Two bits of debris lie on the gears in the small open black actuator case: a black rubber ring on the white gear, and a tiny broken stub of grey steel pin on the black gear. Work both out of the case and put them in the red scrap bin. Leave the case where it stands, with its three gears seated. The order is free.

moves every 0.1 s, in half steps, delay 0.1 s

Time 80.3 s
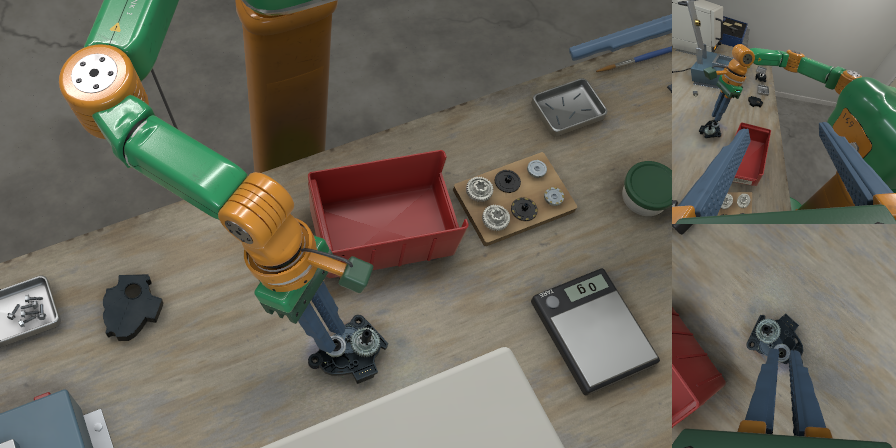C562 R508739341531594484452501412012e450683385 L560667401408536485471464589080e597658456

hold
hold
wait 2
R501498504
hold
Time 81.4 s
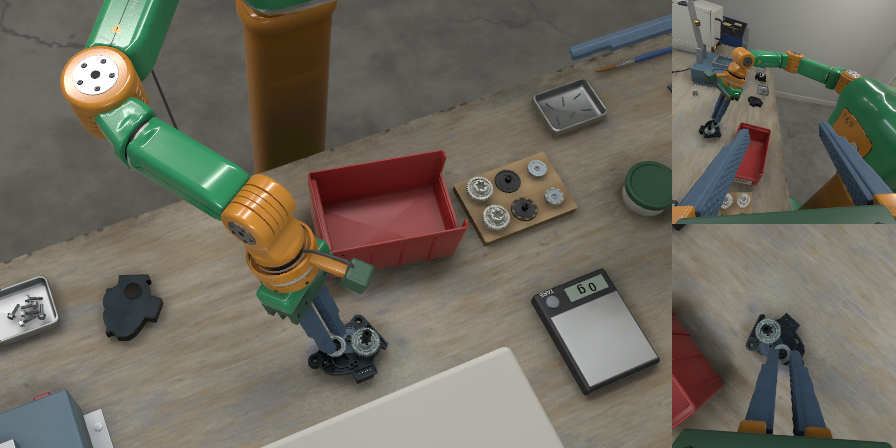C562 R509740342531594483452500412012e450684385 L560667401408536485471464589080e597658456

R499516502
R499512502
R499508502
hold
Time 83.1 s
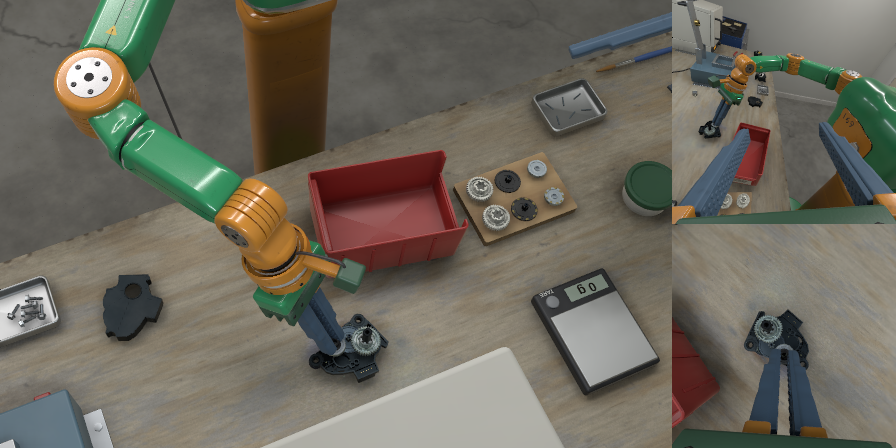C562 R509743342535592481453500412008e448686386 L560666401408536485471464589080e597658456

R500512500496500495500
R500512500497500497500
R500514500499500496500
hold
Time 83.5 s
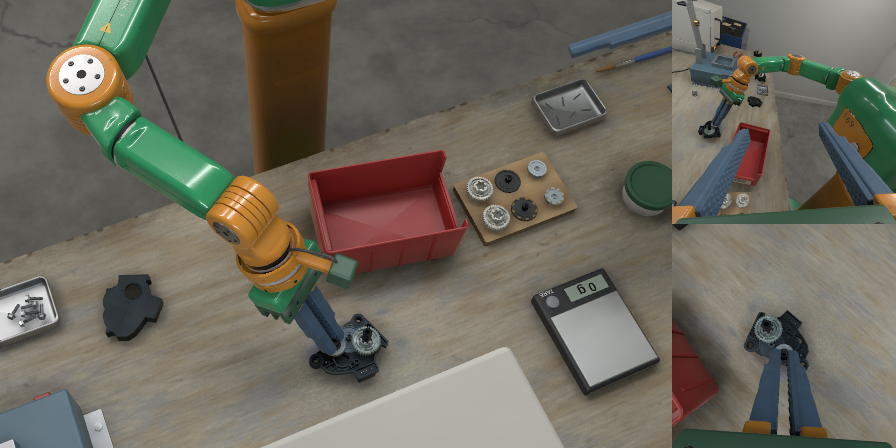C562 R509743342539590479453500412008e446687387 L560667401408536485471464589080e597658455

R502514499499500498500
hold
R502514499499500498500
hold
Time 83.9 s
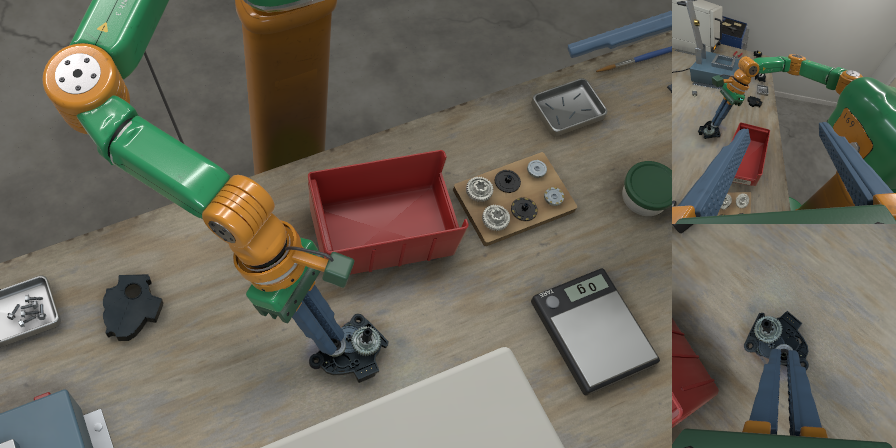C562 R509743342541589478453500412008e445687387 L560666401408536485471464589080e597658455

hold
hold
R501514498501500498500
hold
hold
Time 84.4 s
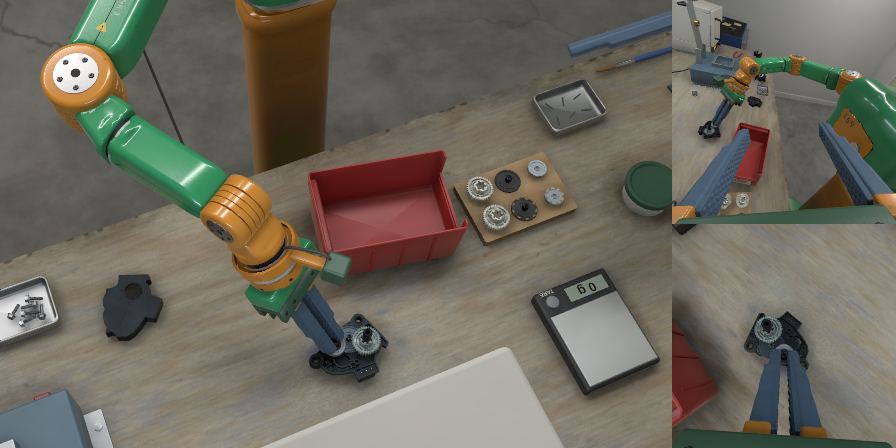C562 R509743342542588478453501412008e444687388 L560666402408536485471464589080e597658455

R502514499500500500500
hold
R502514499500498500500
hold
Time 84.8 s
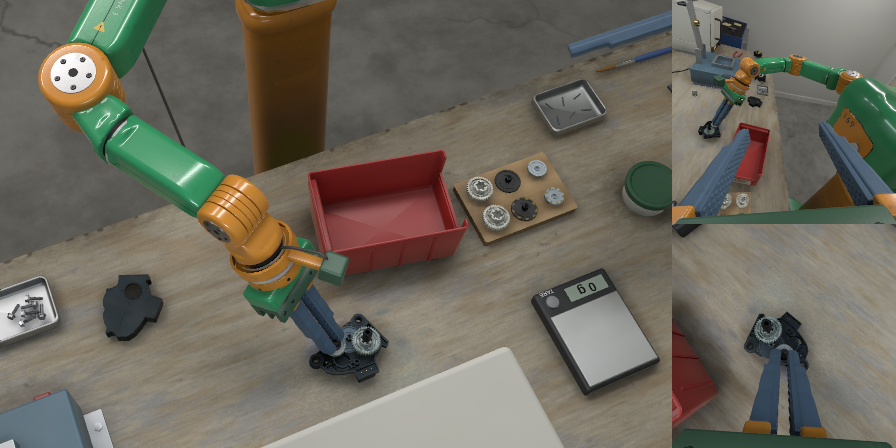C562 R509743342542588477453500412008e444687388 L560666401408536485471464589080e597658455

R502514499500500500500
hold
hold
hold
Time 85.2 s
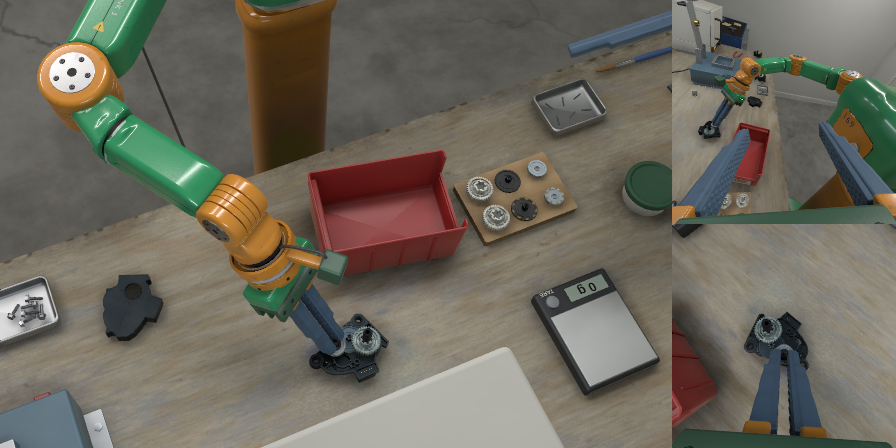C562 R509743342543587477453500412008e443687388 L560666401408536485471464589080e597658455

R502514499500500500500
hold
R502514499499500498500
hold
hold
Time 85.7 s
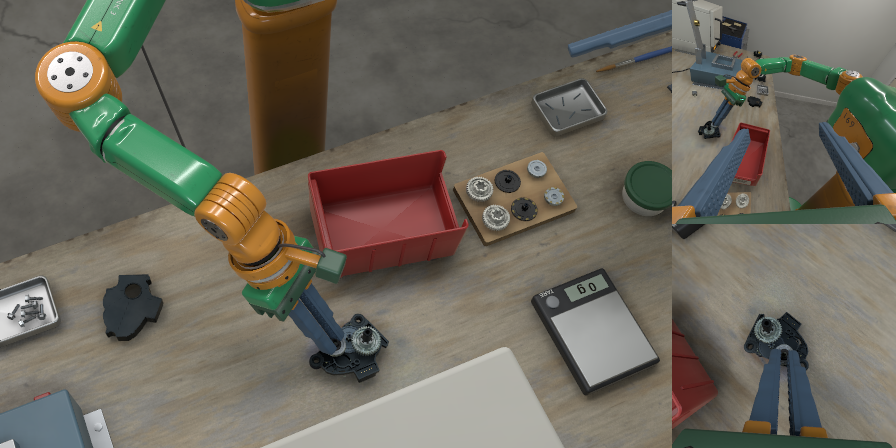C562 R509743342544587476452500412008e443688388 L560666401408536485471464589080e597658455

hold
R501514498502498499500
R501514498499498498500
R501514498499500498500
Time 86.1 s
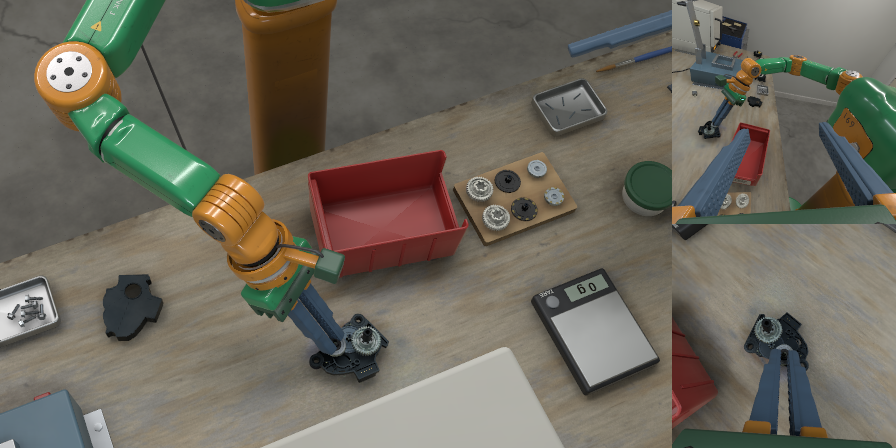C562 R509743342545586476453500412008e442688388 L560666402408536485471464589080e597658455

hold
hold
R502514499500500500500
hold
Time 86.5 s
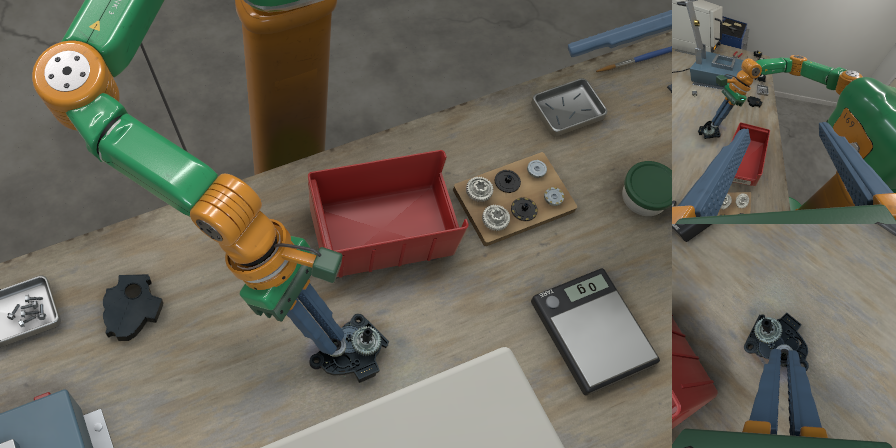C562 R509743342546586476453500412008e442688389 L560666402408536485471464589080e597658455

R500514500500500500500
hold
R499514498500500500500
R499514498499500498500
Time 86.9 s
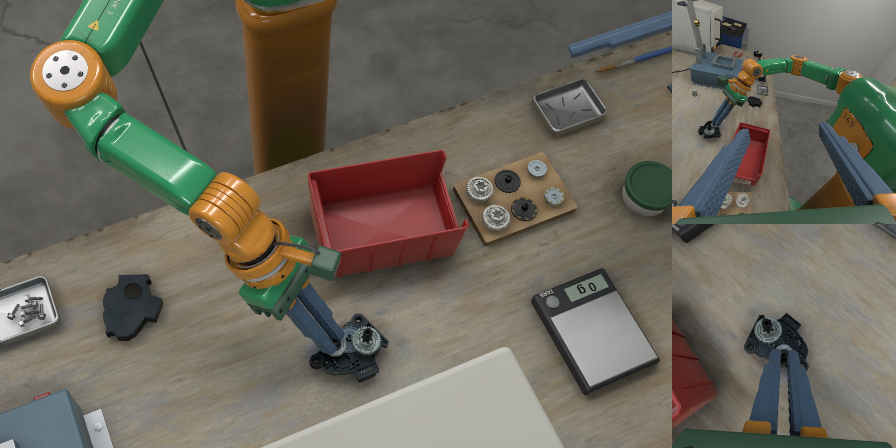C562 R509743342546585475453500412008e441688389 L560666401408536485471464589080e597658455

hold
hold
hold
R499514498502500499500
hold
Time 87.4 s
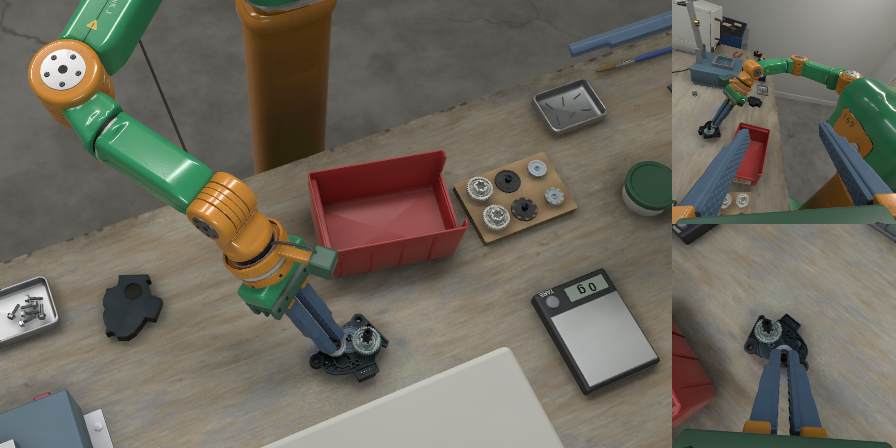C562 R509743342547584474453500412008e441688389 L560666402408536485471464589080e597658455

R499514498500500500500
R500514500500500500500
R499512498500500500500
R499512498500500500500
